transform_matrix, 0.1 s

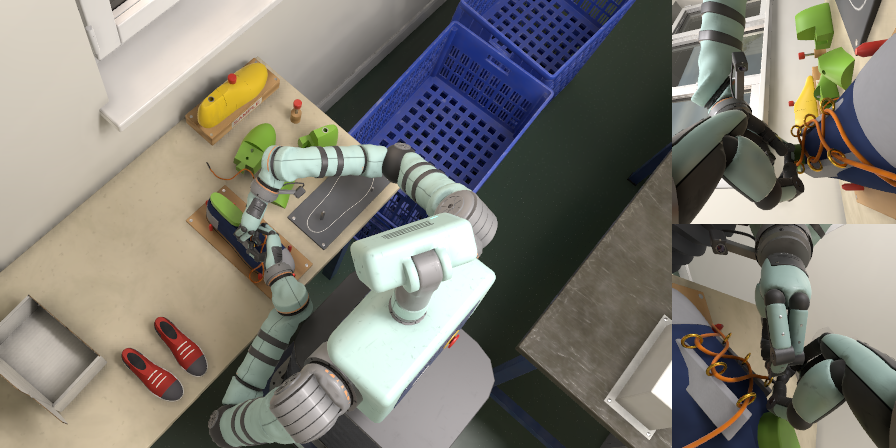R 431 21 900, 21 36 -91, -40 88 26, 0, tips 15 32 91, 16 43 92, 6 38 53. L 408 12 902, 85 16 -50, -40 82 -42, 4, tips 15 -27 91, 15 -51 92, 6 -37 63. Base. Camera 39 414 2436, 15 -34 -93, -74 -66 12
right matrix: -0.890 -0.404 0.210 0.431 -0.314 0.878 0.361 0.021 -0.330 0.255 -0.909 0.900; gripper: 0.000; thumb: 0.015 0.032 0.091; index: 0.016 0.043 0.092; middle: 0.006 0.038 0.053
left matrix: -0.340 -0.399 0.851 0.408 -0.554 0.817 0.161 0.012 -0.760 -0.417 -0.499 0.902; gripper: 0.004; thumb: 0.015 -0.027 0.091; index: 0.015 -0.051 0.092; middle: 0.006 -0.037 0.063
base: 0.000 0.000 0.000

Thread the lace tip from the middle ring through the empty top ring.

right matrix: -0.890 -0.404 0.210 0.437 -0.316 0.880 0.354 0.023 -0.328 0.249 -0.911 0.908; thumb: 0.017 0.047 0.081; index: 0.019 0.028 0.081
left matrix: -0.340 -0.399 0.852 0.400 -0.554 0.817 0.161 0.012 -0.760 -0.417 -0.499 0.913; gripper: 0.005
